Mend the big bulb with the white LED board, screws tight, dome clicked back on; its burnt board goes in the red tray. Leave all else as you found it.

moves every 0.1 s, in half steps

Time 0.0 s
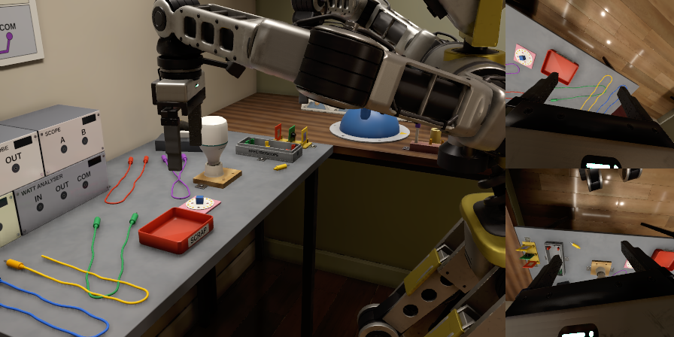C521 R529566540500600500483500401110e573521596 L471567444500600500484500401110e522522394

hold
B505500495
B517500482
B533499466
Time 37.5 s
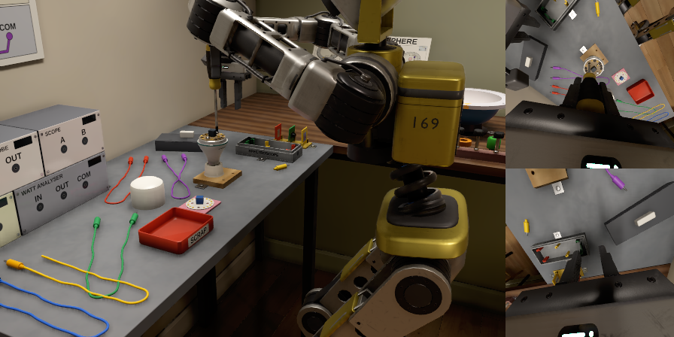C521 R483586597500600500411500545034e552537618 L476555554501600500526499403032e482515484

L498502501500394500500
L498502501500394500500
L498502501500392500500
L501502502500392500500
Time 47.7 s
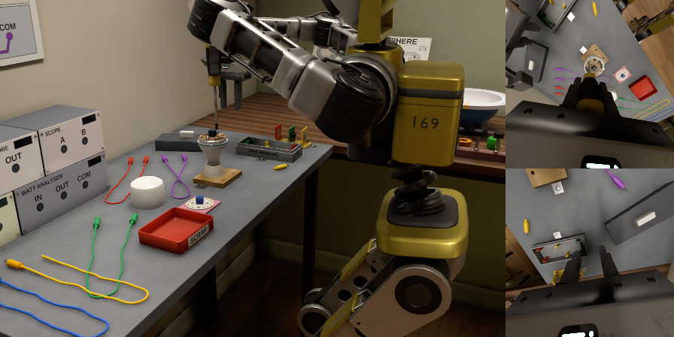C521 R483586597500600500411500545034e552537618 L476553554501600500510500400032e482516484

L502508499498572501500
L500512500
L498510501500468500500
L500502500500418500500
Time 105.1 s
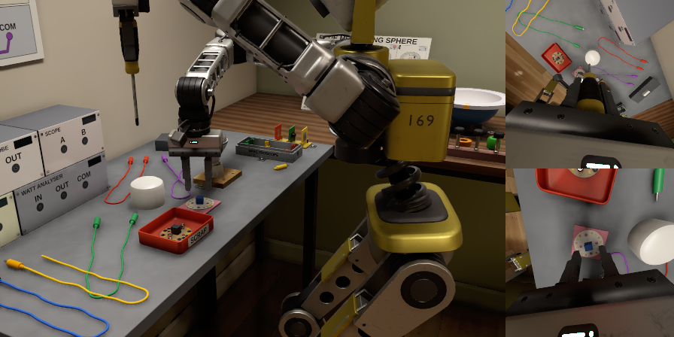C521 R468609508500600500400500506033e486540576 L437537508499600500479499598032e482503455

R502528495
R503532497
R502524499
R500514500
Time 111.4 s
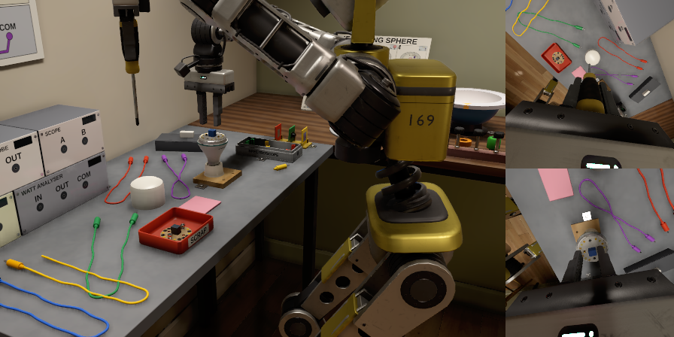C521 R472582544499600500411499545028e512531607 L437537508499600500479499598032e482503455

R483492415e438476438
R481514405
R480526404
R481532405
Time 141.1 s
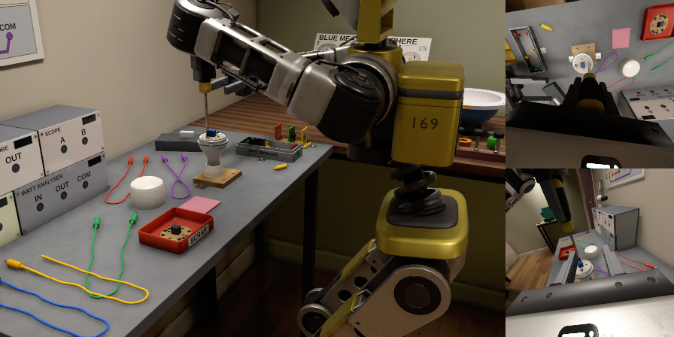C521 R476567571439509421421498561046e581554620 L471555543501600500421500439032e474518474

L499502498498564501500
hold
hold
hold
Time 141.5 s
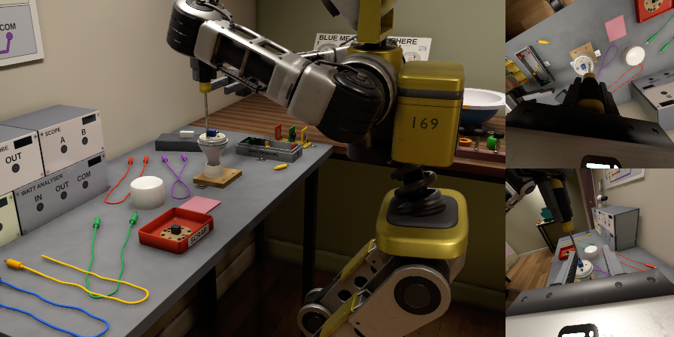C521 R476567571439509421421498561046e581554620 L471555543501600500411500455032e474519474

L500494500498484501500
L500488500498462501500
L500488500498430501500
L500494500501404502500
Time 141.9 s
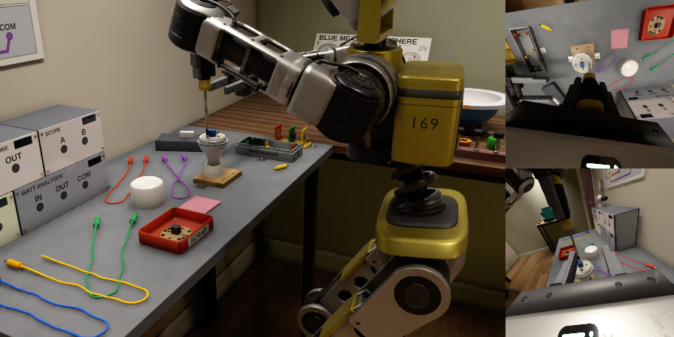C521 R476567571439509421421498561046e581554620 L471554543500600499434499425032e475517475

L500498500501392502500e506482493
L500500500500390500500
L500498500502388499500
L500498500502388499500
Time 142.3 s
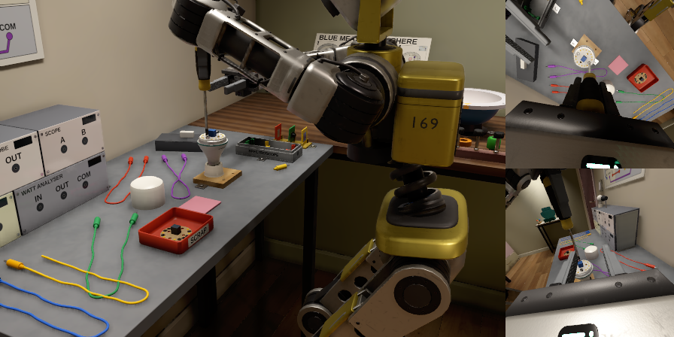C521 R476567571439509421421498561046e581554620 L471553543501600500510500401032e475514473

L500498500500388500500
L500498500500388500500
L501500502500388500500e512478497
L500500500500388500500
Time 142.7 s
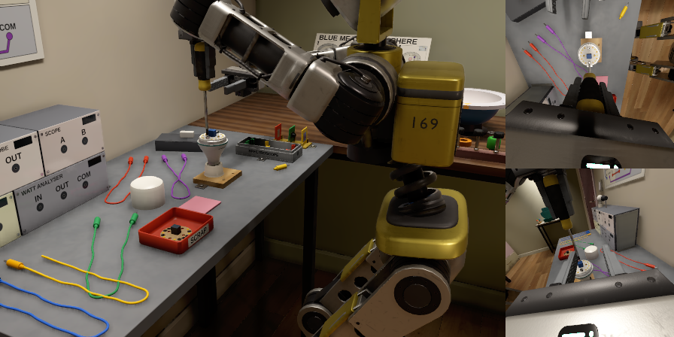C521 R476567571439509421421498561046e581554620 L471554544501600500581499441032e477511472

L500498500500388500500
L500498500500388500500
L498500501500388500500
L500500500498390501500
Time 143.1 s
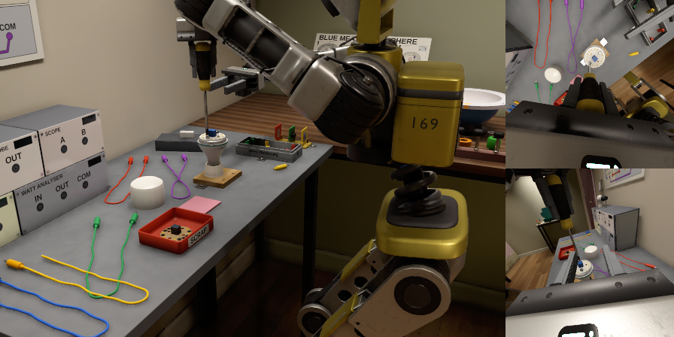C521 R476567571439509421421498561046e581554620 L471554544501600501600499510032e479507472

L500498500500388500500
L500498500500388500500e518476501
L500500500500388500500
L500498500498388501500
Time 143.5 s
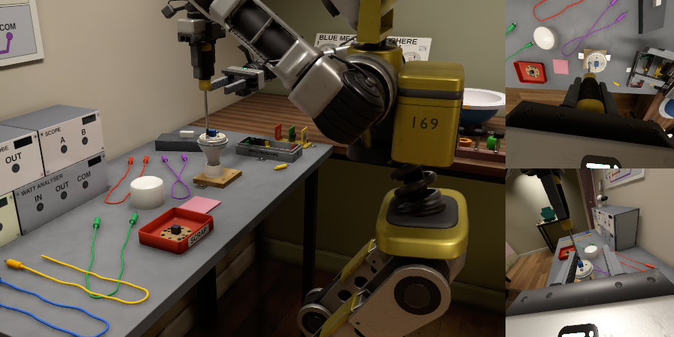C521 R476567571439509421421498561046e581554620 L471554544500600501551499586032e483503472

L500498500498388501500
L500498500500388500500
L500500500500390500500
L499502498500396500500
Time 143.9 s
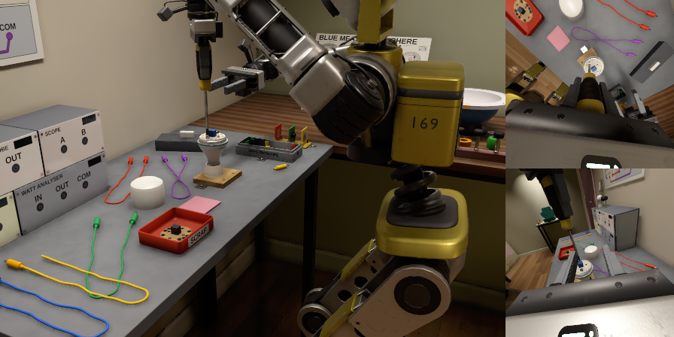C521 R476567571439509421421498561046e581554620 L471554544500600500472500596032e486499473

L500506500500428500500
L500512500
L500510500500532500500e497502499
L498504501500580500500
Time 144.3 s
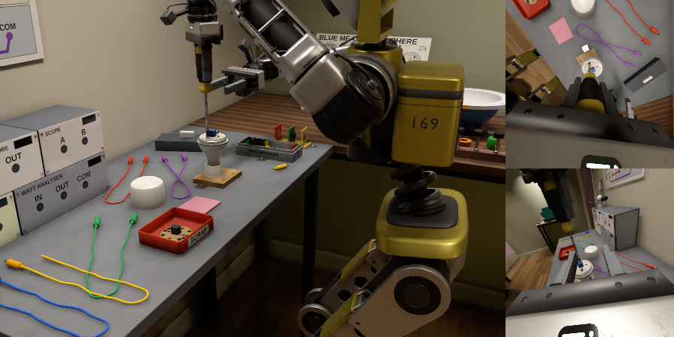C521 R476567571439509421421498561046e581553620 L471555544500600500468500595032e487498473

L498502501500604500500
L498502501500608500500
L500502500500608500500
L500502500501608502500
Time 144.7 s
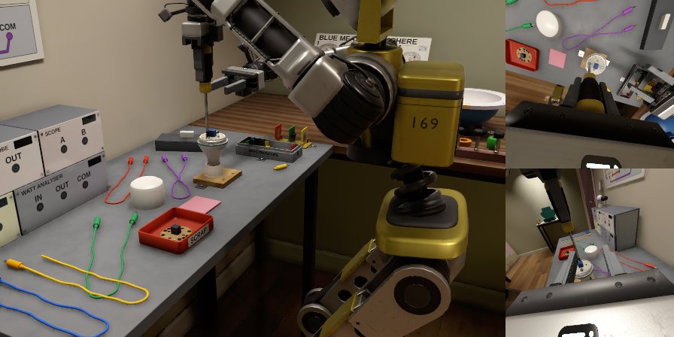C521 R476567571439509421421498561046e581554620 L471555544500600500545500589032e483503473

L500502500500608500500
L500502500500606500500
L500502500500606500500e488516497
L499502498500608500500
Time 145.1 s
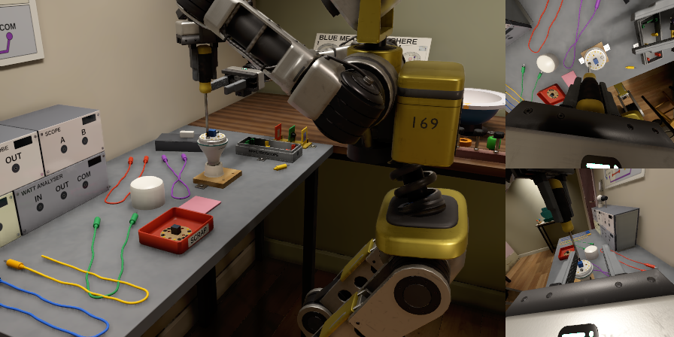C521 R476567571439509421421498561046e581554620 L471555544500600501595500530032e480507472

L500502500500608500500
L500502500500606500500
L499502498500606500500
L499502498500608500500
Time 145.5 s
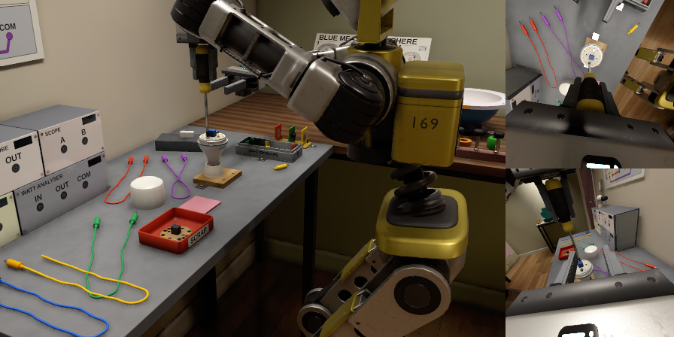C521 R476567571439509421421498561046e581554620 L471555544501600501588500452032e477511472

L499502498500608500500e495512503
L500502500500606500500
L500502500498606501500
L499502498498608501500
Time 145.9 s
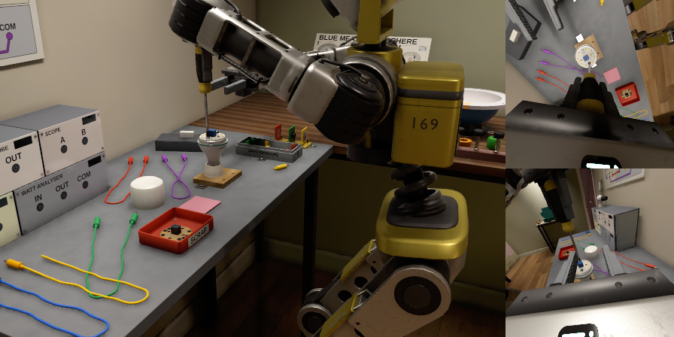C521 R476567571439509421421498561046e581554620 L471555544501600500527500404032e476514473

L499502498500608500500
L499502498500606500500
L499502498500606500500
L499502498498606501500
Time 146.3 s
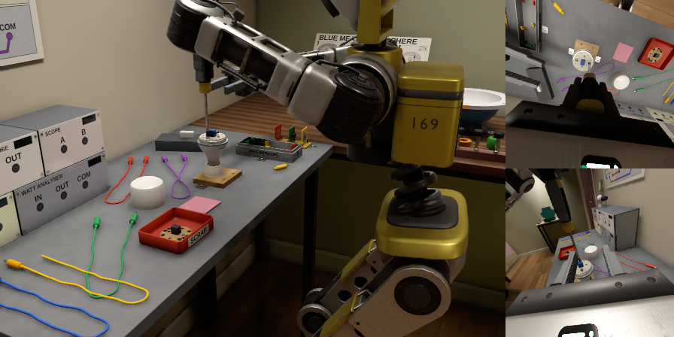C521 R476567571439509421421498561046e581554620 L471555544501600500450500413032e474517474

L499502498498608501500e499504503
L497500499498598501500
L499486498498546501500
L499470498498486501500
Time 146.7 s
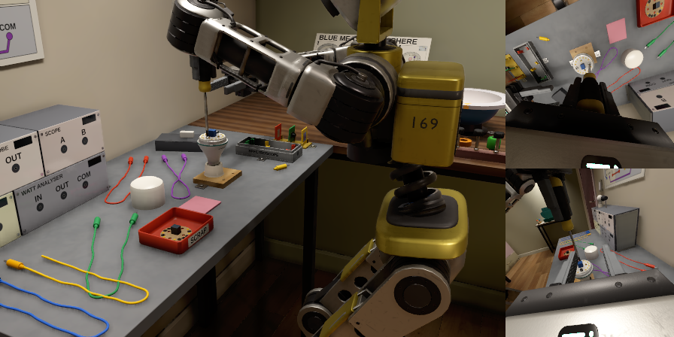C521 R476567571439509421421498561046e581554620 L471554543501600499415500447032e474518474

L500472500500436500500
L501488502501404502500
L501498502500392500500
L501498502500390500500
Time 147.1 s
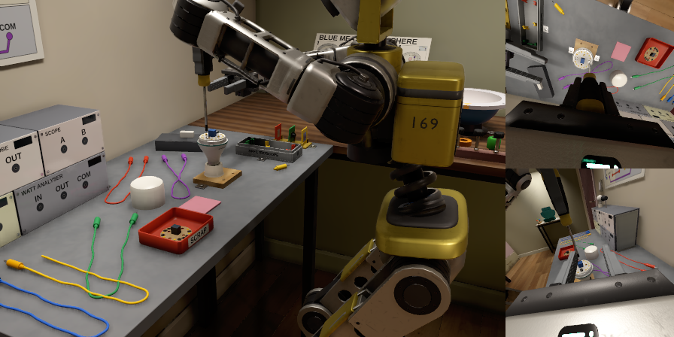C521 R476567571439509421421498561046e581554620 L471551543501600499469500405032e476515474

L500498500500388500500
L500498500500388500500
L500498500500388500500e508480494
L500498500500388500500
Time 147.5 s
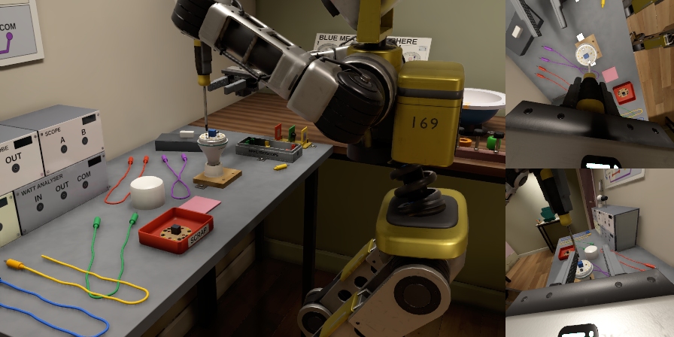C521 R476567571439509421421498561046e581553620 L471551544501600500550499413032e477512474

L500498500501388502500
L500498500500388500500
L500498500500388500500
L500498500500388500500
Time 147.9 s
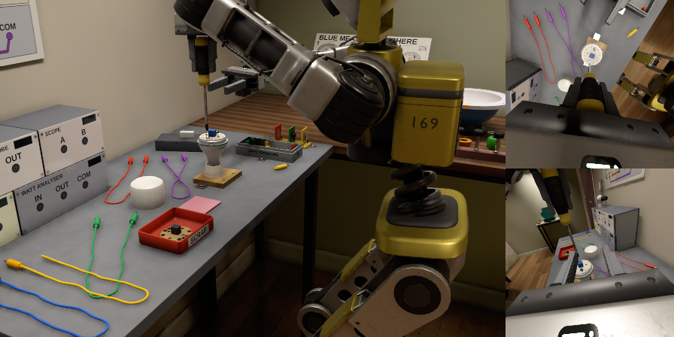C521 R476567571439509421421498561046e581553620 L471551544501600501598499479032e479508473

L500498500500390500500
L500498500500390500500e517478499
L500498500500388500500
L500496500500388500500
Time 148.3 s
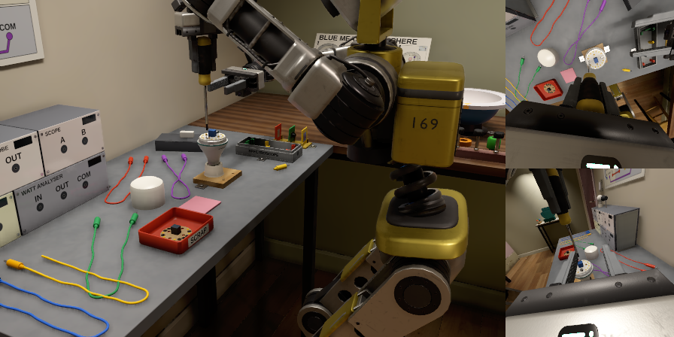C521 R476567571439509421421498561046e581554620 L471550544500600501582499558032e482504472

L500498500500388500500
L500498500498388501500
L500498500498388501500
L500498500500388500500e522478505
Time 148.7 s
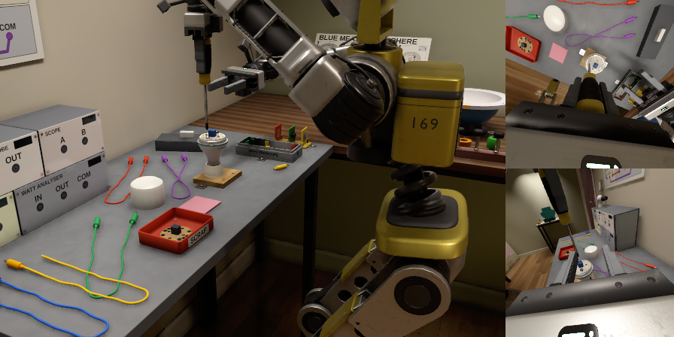C521 R476567571439509421421498561046e581554620 L471550544499600500512500599032e485501473

L499498498500388500500
L500498500500396500500
L498498501500434500500
hold
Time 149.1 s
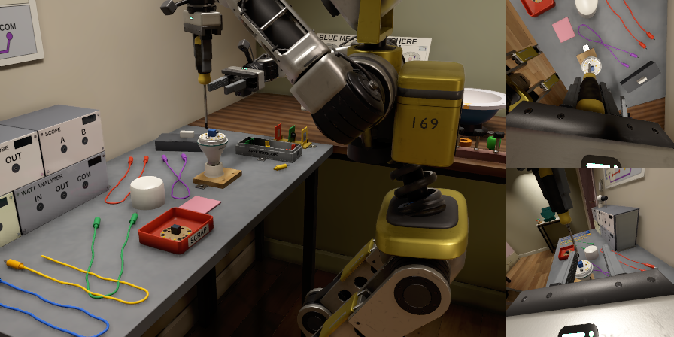C521 R476567571439509421421498561046e581554620 L470550544499600500453500588032e489497474

hold
hold
L502500499500500500500
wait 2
L500498500
L500500500
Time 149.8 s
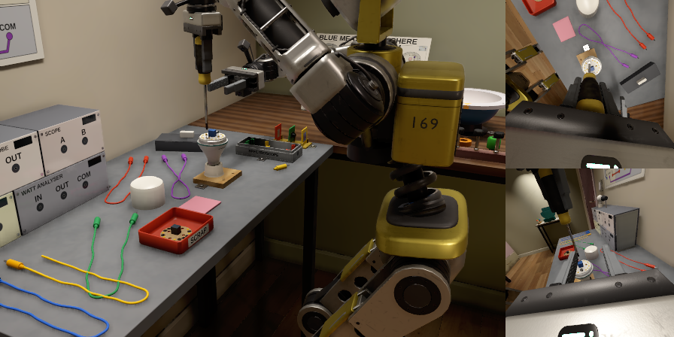C521 R476567571439509421421498561046e581554620 L470550544499600500453500588032e489497474

L500512500
L502524499500498500500
L502526499500492500500
L500522500500496500500
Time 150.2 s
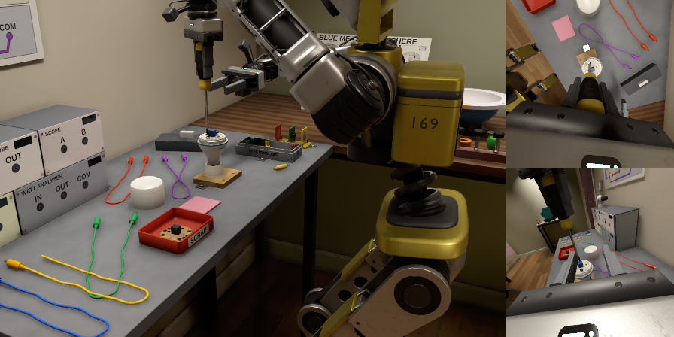C521 R476567571439509421421498561046e581554620 L471554544499600500451500587032e488498473

L500512500500536500500
L500504500500582500500
L500502500500604500500
L498502501500608500500
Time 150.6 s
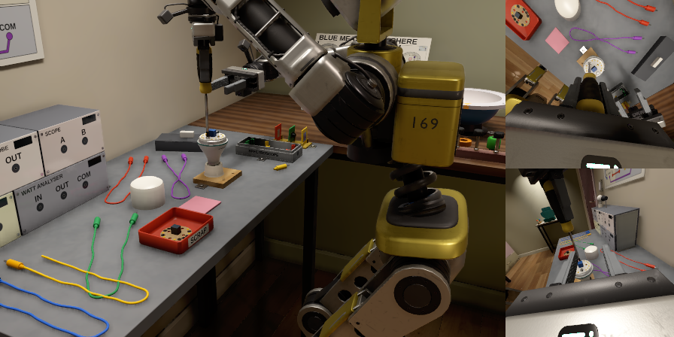C521 R476567571439509421421498561046e581554620 L471555544499600500497500600032e485501473

L500502500500608500500e484516499
L500502500500606500500
L500502500500606500500
L500502500500608500500
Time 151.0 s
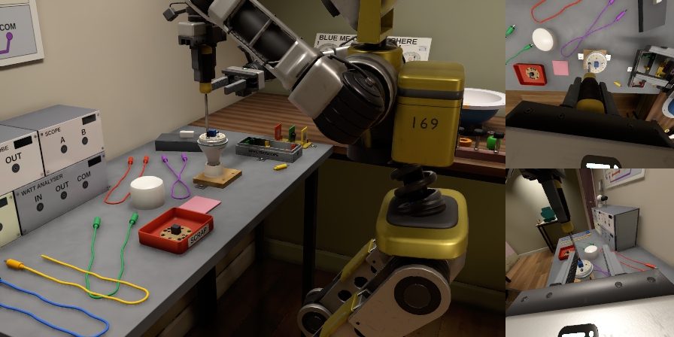C521 R476567571439509421421498561046e581554620 L471555544500600501569500572032e481504472

L500502500500608500500
L500502500500606500500
L500502500500606500500
L500502500500608500500e490516502
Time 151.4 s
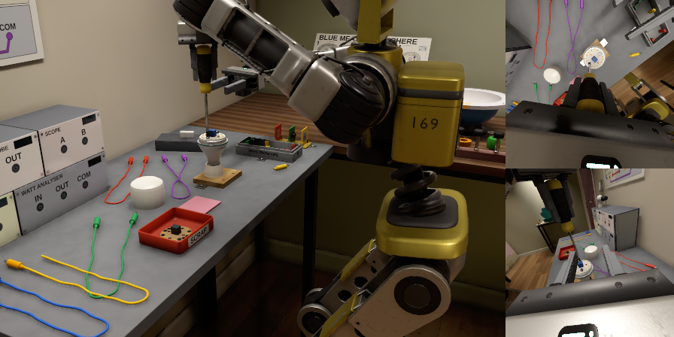C521 R476567571439509421421498561046e581554620 L471555544500600501600500500032e478509472

L500502500500608500500
L500502500500606500500
L500502500500606500500
L500502500499606498500
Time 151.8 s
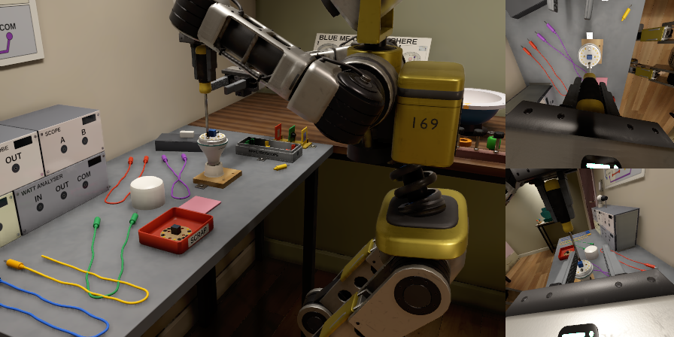C521 R476567571439509421421498561046e581554620 L471555544501600501570500429032e476512473

L500502500500608500500
L499502498500608500500e495510503
L499502498500606500500
L499502498500606500500
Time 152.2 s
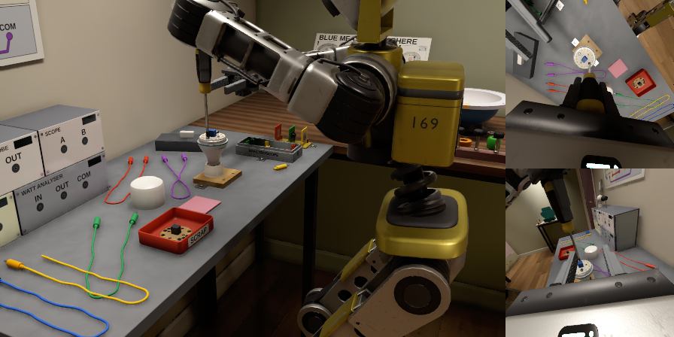C521 R476567571439509421421498561046e581553620 L471555544501600500498500400032e475515473

L500502500500608500500
L500502500498608501500
L500502500498606501500
L499502498500596500500
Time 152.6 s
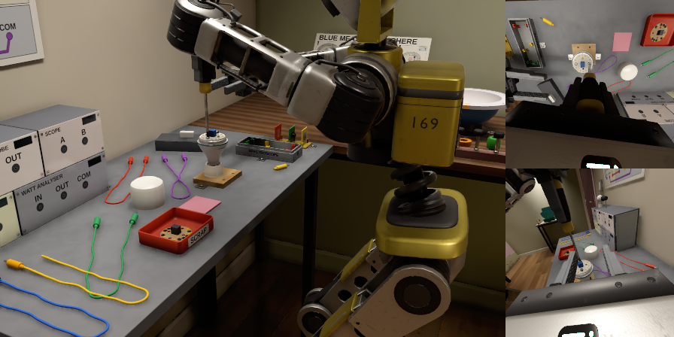C521 R476567571439509421421498561046e581554620 L471555544500600499427500432032e474518474

L499494498500548500500
L500488500500488500500
L500488500498436501500
L502494499500404500500e507482497
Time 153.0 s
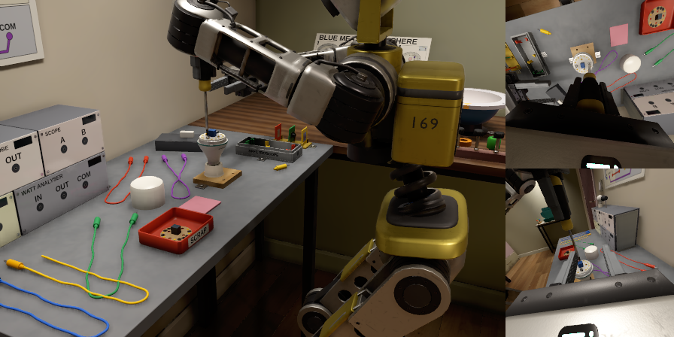C521 R476567571439509421421498561046e581554620 L471554543500600499427500432032e474518474

L500498500500390500500
L500498500500388500500
L501500502500390500500
L500498500500390500500
